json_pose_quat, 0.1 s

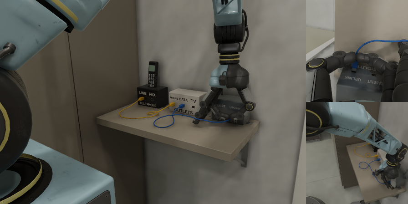R 719 -66 32, -5 -8 -100, -14 99 -7, 0, tips 0 -12 157, 30 100 174, 0 8 159, -30 102 174. Camera -29 -351 329, 75 59 -29, 61 -79 -3
{"arm": {"position": [0.719, -0.066, 0.032], "rotation": [0.029, 0.067, -0.997, 0.037], "gripper": 0.000, "thumb": [0.000, -0.012, 0.157], "index": [0.030, 0.100, 0.174], "middle": [0.000, 0.008, 0.159], "ring": [-0.030, 0.102, 0.174]}}

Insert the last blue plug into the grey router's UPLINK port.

{"arm": {"position": [0.725, -0.066, 0.033], "rotation": [0.029, 0.068, -0.997, 0.038], "thumb": [0.000, 0.003, 0.147], "index": [0.030, 0.100, 0.175], "middle": [0.000, -0.016, 0.142], "ring": [-0.030, 0.109, 0.170]}}
